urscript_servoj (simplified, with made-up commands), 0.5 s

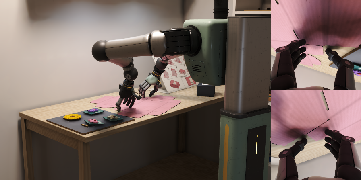R joints 86 7 -128 31 -34 23 47, 822 -148 25, 40 21 -89, -3 98 21, 49, tips 0 -34 144, 23 33 146, 0 33 146, -23 33 146. L joints 81 36 -101 96 -54 -29 71, 635 145 26, 46 -8 -88, -27 94 -23, 55, tips 0 37 144, 23 -36 146, 0 -36 146, -23 -36 146. Torso joints 697. Base. Camera -1130 1235 563, 81 -54 -21, -55 -83 -1
right: servoj([1.4935, 0.1201, -2.2272, 0.5461, -0.5976, 0.4026, 0.8245])
right: rq_move(155)
right: set_thumb([0.000, -0.034, 0.144])
right: set_index([0.023, 0.033, 0.146])
right: set_middle([0.000, 0.033, 0.146])
right: set_ring([-0.023, 0.033, 0.146])
left: servoj([1.4200, 0.6307, -1.7562, 1.6759, -0.9505, -0.5075, 1.2445])
left: rq_move(143)
left: set_thumb([0.000, 0.037, 0.144])
left: set_index([0.023, -0.036, 0.146])
left: set_middle([0.000, -0.036, 0.146])
left: set_ring([-0.023, -0.036, 0.146])
set_torso([0.697])
set_base([0.000, 0.000, 0.0000])

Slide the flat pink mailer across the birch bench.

right: servoj([1.5571, 0.2853, -2.1421, 0.8899, -0.6286, 0.1889, 0.8753])
right: rq_move(150)
right: set_thumb([0.000, -0.037, 0.146])
right: set_index([0.023, 0.034, 0.146])
right: set_middle([0.000, 0.034, 0.146])
right: set_ring([-0.023, 0.034, 0.146])
left: servoj([1.4176, 0.6328, -1.7532, 1.7255, -0.9528, -0.5191, 1.2411])
left: rq_move(140)
left: set_thumb([0.000, 0.039, 0.145])
left: set_index([0.023, -0.036, 0.147])
left: set_middle([0.000, -0.036, 0.147])
left: set_ring([-0.023, -0.036, 0.147])
set_base([0.000, 0.000, 0.0003])
